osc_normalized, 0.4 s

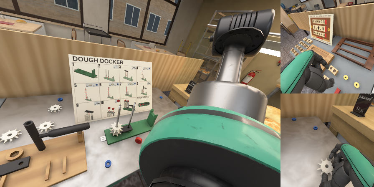R 137 -644 7, 43 10 -90, 24 -97 0, 29, tips 15 16 107, 16 77 107, 6 44 73, -10 39 63, -21 39 58. L 548 203 282, 13 -23 -97, -87 -49 0, 17, tips 15 -25 124, 15 -70 126, 6 -43 74, -10 -40 66, -21 -39 59. Base. Head -59 25. Camera 172 -79 426, 33 -77 -54, -82 -52 24

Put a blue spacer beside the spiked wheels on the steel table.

[0.052, -0.057, 0.262, -0.054, 0.007, 0.066, 0.40, 0.000, 0.000, 0.000, 0.000, 0.000, 0.000, 0.000, -0.002, 0.007, 0.000, 0.006, 0.009, 0.001, -0.003, 0.008, 0.000, 0.000, 0.000, 0.000, 0.000, 0.000, 0.65, 0.000, 0.000, 0.000, 0.000, 0.000, 0.000, 0.000, 0.000, 0.000, 0.000, 0.000, 0.000, 0.000, 0.000, 0.000, 0.000, 0.000, 0.000, 0.000, 0.000]
